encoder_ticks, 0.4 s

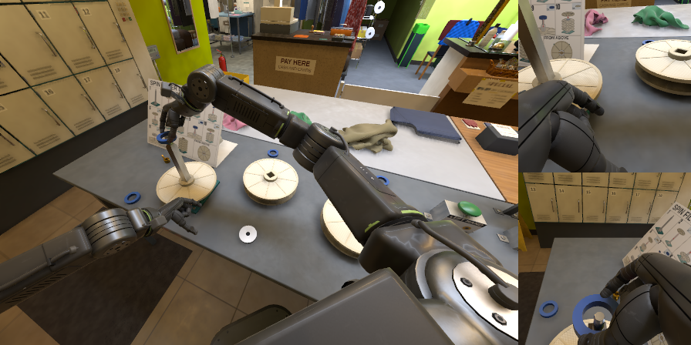R joints 80 16 -60 76 75 -64 46, 612 70 259, -19 55 -82, 94 33 0, 30, tips 13 9 105, 13 64 105, 5 38 52, -9 36 47, -18 35 43. L joints 61 57 -80 129 48 -43 77, 430 52 85, -15 -56 -82, -97 26 0, 50, tips 13 4 105, 13 -82 105, 5 -36 62, -8 -33 55, -18 -33 50. Torso joints 688. Base. Head -21 46. Camera 129 -28 539, 64 -25 -72, -36 -93 0
2958,2228,1366,2908,2903,1321,2574,30,13,9,105,13,64,105,5,38,52,-9,36,47,-18,35,43,2746,2691,1139,3513,2599,1560,2929,50,13,4,105,13,-82,105,5,-36,62,-8,-33,55,-18,-33,50,688,0,0,2048,1810,2574

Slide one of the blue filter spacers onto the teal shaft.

2910,2238,1355,2923,2877,1357,2567,14,14,27,102,15,47,102,5,37,53,-9,36,47,-18,35,43,2746,2691,1139,3513,2598,1560,2929,50,13,4,105,13,-81,105,5,-36,61,-8,-33,55,-18,-33,50,688,0,0,2048,1810,2574
